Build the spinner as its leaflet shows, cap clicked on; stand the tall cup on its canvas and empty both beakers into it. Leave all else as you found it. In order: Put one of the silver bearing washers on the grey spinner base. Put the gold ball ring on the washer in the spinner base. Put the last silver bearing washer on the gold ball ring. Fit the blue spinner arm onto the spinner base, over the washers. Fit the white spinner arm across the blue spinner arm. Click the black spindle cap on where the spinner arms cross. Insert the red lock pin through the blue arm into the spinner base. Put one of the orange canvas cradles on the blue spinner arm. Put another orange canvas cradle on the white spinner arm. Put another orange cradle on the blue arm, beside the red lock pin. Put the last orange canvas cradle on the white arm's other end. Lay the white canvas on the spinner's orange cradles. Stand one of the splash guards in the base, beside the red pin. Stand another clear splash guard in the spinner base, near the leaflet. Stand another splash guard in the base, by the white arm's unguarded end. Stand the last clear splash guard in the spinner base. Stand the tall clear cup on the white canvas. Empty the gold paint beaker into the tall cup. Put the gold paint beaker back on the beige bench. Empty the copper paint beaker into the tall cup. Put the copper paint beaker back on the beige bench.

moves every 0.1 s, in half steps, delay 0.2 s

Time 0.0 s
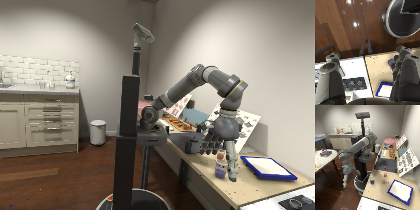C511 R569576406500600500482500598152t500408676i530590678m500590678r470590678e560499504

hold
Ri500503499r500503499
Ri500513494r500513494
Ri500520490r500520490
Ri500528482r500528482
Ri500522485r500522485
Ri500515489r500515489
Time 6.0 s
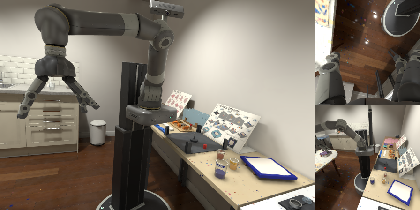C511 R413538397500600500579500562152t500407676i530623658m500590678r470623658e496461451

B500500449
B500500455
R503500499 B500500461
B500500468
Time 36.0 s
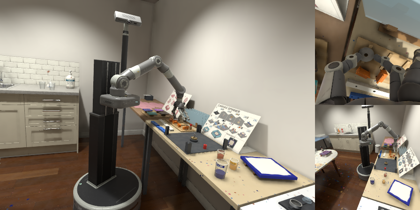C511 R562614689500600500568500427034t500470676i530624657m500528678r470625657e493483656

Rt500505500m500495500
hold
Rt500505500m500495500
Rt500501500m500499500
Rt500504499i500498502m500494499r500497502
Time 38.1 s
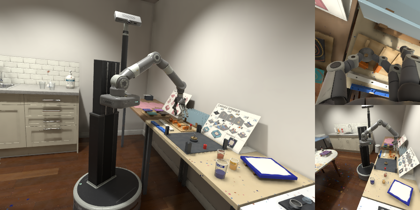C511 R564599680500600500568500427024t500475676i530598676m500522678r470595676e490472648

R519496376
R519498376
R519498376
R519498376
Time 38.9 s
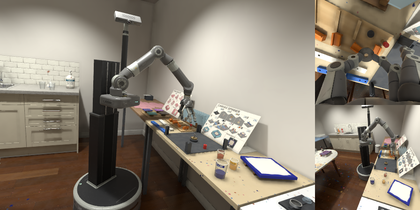C511 R573598625500600500568500427024t500475676i530598676m500522678r470594676e497465622

R519498376
R519498376e518510449
R519498376
R519498376
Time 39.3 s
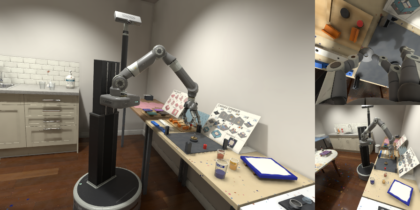C511 R577597598500600500568500427024t500475676i530598676m500522678r470594676e501466610

R519498378
R516500386
R514504411
R510512444498500499500
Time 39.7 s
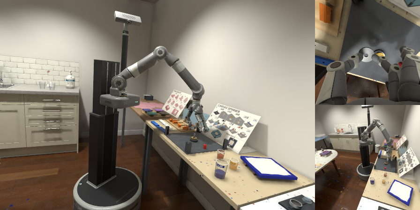C511 R581597575500600500568500427024t500475676i530598676m500522678r470594676e505470597

R505514472
hold
R501500498
hold
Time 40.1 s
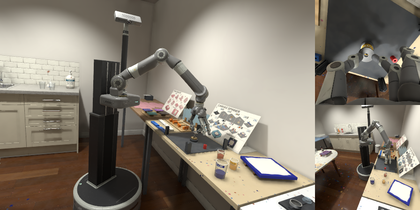C511 R583600564500600500568500427024t500475676i530598676m500522678r470594676e507474593

hold
hold
R499508502
R501518503
R501528503
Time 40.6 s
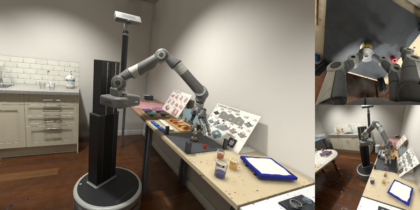C511 R583600564500600499568500427024t500475676i530598676m500522678r470594676e508474593

R502532501
R500534500
R500528500
R500516500
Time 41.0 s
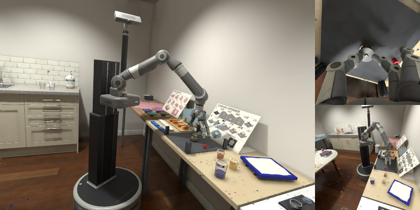C511 R583606564500600499568500427024t500475676i530598676m500522678r470594676e510478592

Ri500501499m500489496r500501500
Rt500505498i500507496m500493497r500508497
Rt500499499i500515491m500500499r500520490
Rt500495500i500516490m500505500r500523487
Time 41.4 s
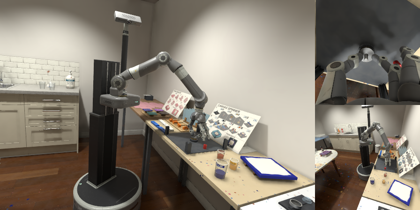C511 R583609564500600499568500427024t500475676i530598675m500522678r470595676e511479592

Rt500495500i500516489m500506500r500518488
Rt500495501i500513490m500506501
Ri500510491r500505496
Rt500499500m500501500r500505495
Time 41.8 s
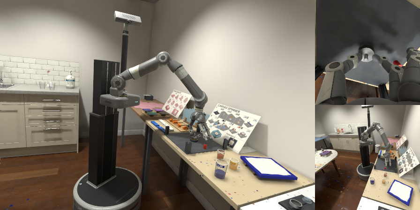C511 R583609564500600499568500427032t500471675i530617664m500526678r470618663e511479592

R498500499r500505496
hold
R500500500r500503497
Rr500504496
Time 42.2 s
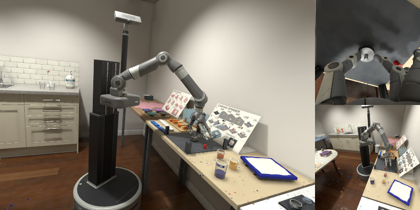C511 R583609564500600499568500427035t500470676i530624657m500528678r470622660e511479592

hold
R500496500t500495500i500500501m500505500
R500474500
R497452503500502500500i500500501
R483442517500512500500
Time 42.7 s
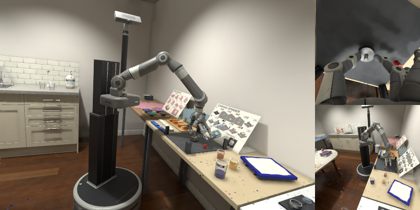C511 R583608564500600499568500427039t500468676i530625656m500530678r470621660e510477592

R464446535500526500500
R443466557499542502500i500501499
R427488574499556502500
R420500582499562502500
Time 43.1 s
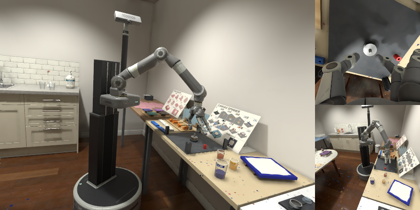C511 R576596571500600500553499415044t500465676i530623658m500533678r470621660e502467599

R419500584499562502500
R417500583497562501500
R418500581497562501500
R419500584499562502500
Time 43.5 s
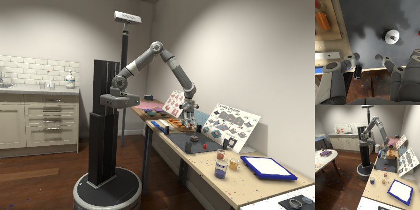C511 R560596587500600499514499401044t500465676i530623658m500533678r470621660e492457614

R419500584499562502500
R420500582499562502500e444480566
R420500582499562502500e441484562
R419500584499562502500e437484555
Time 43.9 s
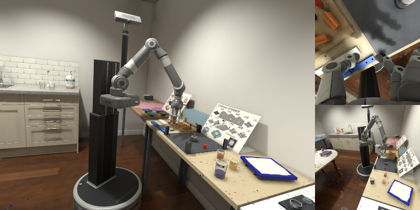C511 R542596605499600498466498406044t500465676i530623658m500533678r470621660e479452627

R420502582499562502500e437486550
R421508580497562501500e442492548
R426516576497558501500e449500546
R443538557499544502500e480514546
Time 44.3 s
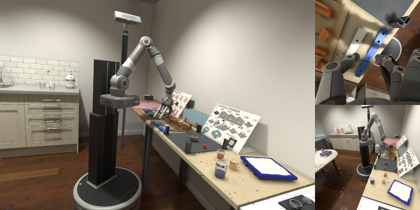C511 R524597623498600498426497432044t500465676i530623658m500533678r470621660e465449638

R462558536501528503500
R482560519502514501500
R495546507500504500500
R498524499
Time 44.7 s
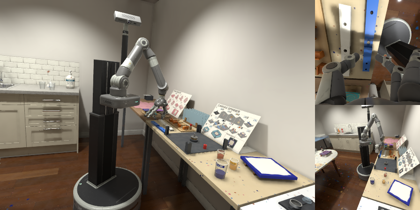C511 R513608635497600498409496458045t500465676i530623658m500533678r470621660e465454647

hold
R500500500
hold
hold
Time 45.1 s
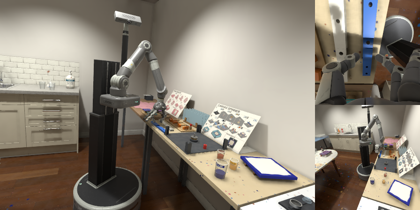C511 R512611635497600498410496458045t500465676i530623658m500533678r470621660e468455648

hold
R499516497
R496532499502500501500
R496536499
R501530498
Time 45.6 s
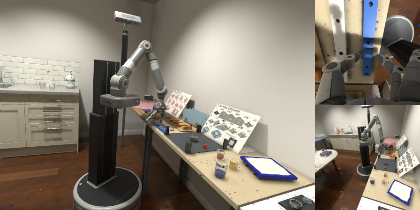C511 R512613635496600498410496458045t500465676i530623658m500533678r470621660e471457649

R498516499
R500504500
hold
hold
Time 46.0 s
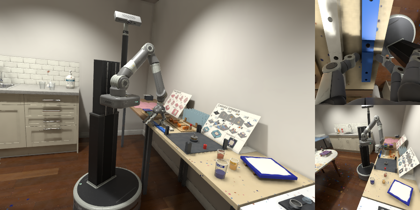C511 R512618635496600499410496457044t500465676i530623658m500533678r470621660e475460649

Rt500504500m500496500r500504497
Rt500511500m500488500
Rt500511500
Rt500503500i500501499m500496499r500501499
Rt500508497i500498501m500487495r500496503
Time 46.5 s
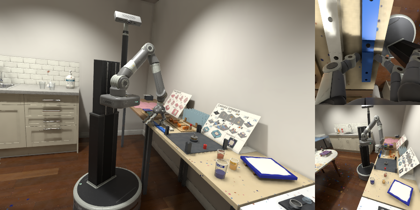C511 R512618635496600499410496458033t500470676i530623658m500527678r470624658e475460649

Rt500516494i500495504m500474489r500493506
Rt500520492i500492506m500469486r500493506
Ri500494505m500470487r500492506
Rt500521492i500496503m500469487r500492506
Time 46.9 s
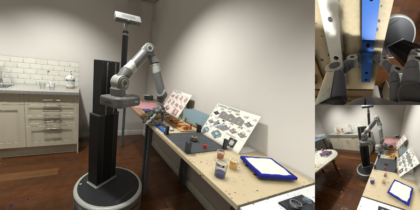C511 R512619635496600499410496458028t500473675i530615666m500524677r470619662e475460649

Ri500498501r500492506
Ri500499501r500492505
R500496500r500492505
R500484500i500502499r500493504
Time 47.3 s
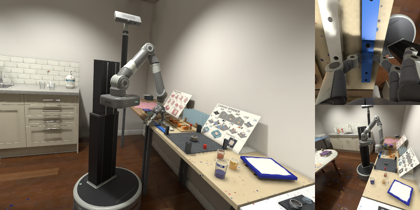C511 R512619635496600499410496458028t500473675i530606671m500524677r470610669e475460649

R498468499r500493504
R498446499
R500424500r500495502
R500410500
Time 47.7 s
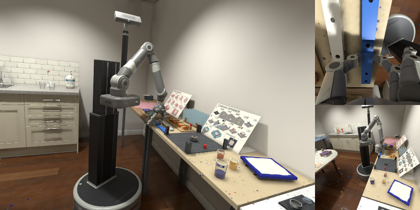C511 R512614635496600499410496458027t500473675i530608671m500524677r470602673e469455647

R498408499r500497501
R498424499r500496502e445462459
R500448500e469472460
R503474499e487486478
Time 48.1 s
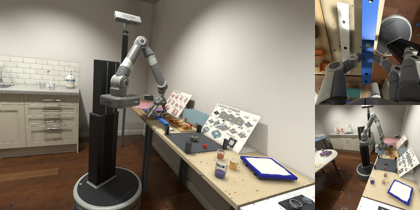C511 R512595635497600500410497457027t500473675i530608670m500524677r470598675e454445639

hold
hold
hold
B501500500
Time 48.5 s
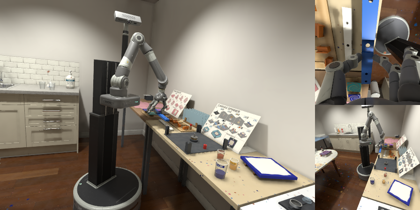C511 R512590635496600499410496458027t500473675i530608670m500524677r470594677e453443636

B510500500
B524500500
B538500500
B546500499
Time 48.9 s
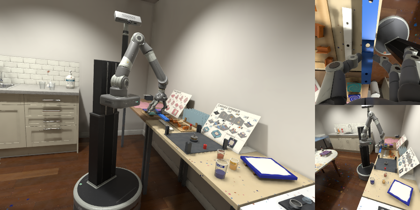C511 R515590633497600499410496457027t500473675i530608670m500524677r470594677e457443634

B545500500
B536500500
B521500500
hold
